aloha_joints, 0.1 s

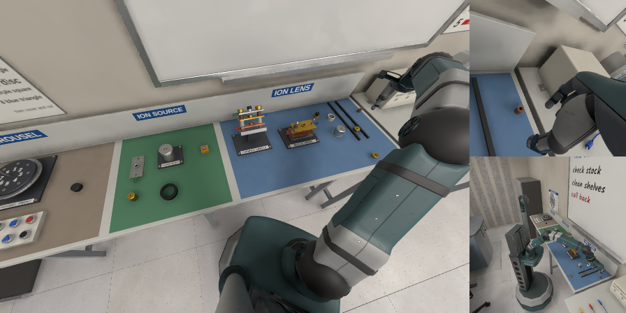R joints 14 38 64 41 6, 751 -151 95, 2 6 -100, 95 -31 0, 33, tips 15 14 125, 15 80 126, 6 44 74. Torso joints 460. Base. Head 23 58. Camera 3 199 547, 49 20 -85, 38 -92 0
[0.241, 0.658, 1.123, 0.714, 0.099, 0.35, 0.015, 0.014, 0.125, 0.015, 0.080, 0.126, 0.006, 0.044, 0.074, 0.460, 0.000, 0.000, 0.000, 0.395, 1.013]

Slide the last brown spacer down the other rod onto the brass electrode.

[0.200, 0.784, 0.959, 0.749, 0.118, 0.35, 0.015, 0.014, 0.125, 0.015, 0.080, 0.126, 0.006, 0.044, 0.074, 0.460, 0.000, 0.000, 0.000, 0.394, 1.013]
